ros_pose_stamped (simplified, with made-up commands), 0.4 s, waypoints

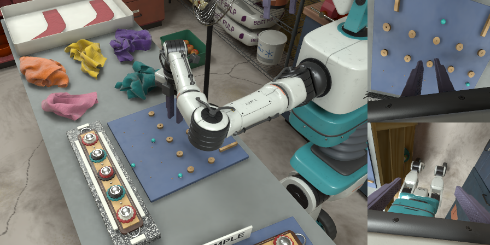R 425 -85 280, -29 12 -95, -2 -99 -12, 128. L 319 460 106, 0 1 -100, -95 -32 0, 26. Base. Camera -399 908 923, 59 -40 -71, -56 -83 0
right_pose: {position: {x: 0.4249, y: -0.0851, z: 0.2799}, orientation: {x: -0.987, y: 0.000, z: 0.148, w: 0.061}}
right_gripper: {position: 0.1280}
left_pose: {position: {x: 0.3188, y: 0.4596, z: 0.1064}, orientation: {x: -0.811, y: 0.585, z: 0.002, w: 0.004}}
left_gripper: {position: 0.0262}
base: {forward: 0.0000, left: 0.0000, turn_left: 0.000}

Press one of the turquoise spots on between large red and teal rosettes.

right_pose: {position: {x: 0.4250, y: -0.0848, z: 0.2800}, orientation: {x: -0.987, y: 0.000, z: 0.148, w: 0.061}}
left_pose: {position: {x: 0.3012, y: 0.3716, z: 0.0805}, orientation: {x: -0.874, y: 0.486, z: 0.000, w: 0.000}}
base: {forward: 0.0002, left: 0.0000, turn_left: 0.000}
